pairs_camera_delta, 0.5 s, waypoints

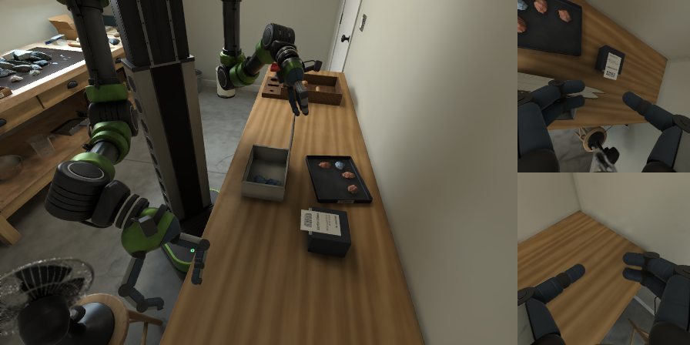R -126 198 394, 48 86 -16, -79 34 -51, 48, tips 0 -33 130, 12 32 131, -12 32 131. L 129 -164 699, 31 92 24, 2 24 -97, 48, tips 0 33 130, 12 -32 131, -12 -32 131. Base. Camera 1476, 5 -75 -66

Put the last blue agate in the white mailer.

R: position x=+0 y=+0 z=+0 grip=+1 thumb thumb_x=+0 thumb_y=+0 thumb_z=+0 index index_x=+0 index_y=+0 index_z=+0 middle middle_x=+0 middle_y=+0 middle_z=+0 | L: position x=+149 y=+12 z=+94 rotation rx=+2.3 ry=-28.0 rz=-9.9 grip=+1 thumb thumb_x=+0 thumb_y=+0 thumb_z=+0 index index_x=+0 index_y=+0 index_z=+0 middle middle_x=+0 middle_y=+1 middle_z=+0 | base forward=+0 left=+0 turn_left=+0.0
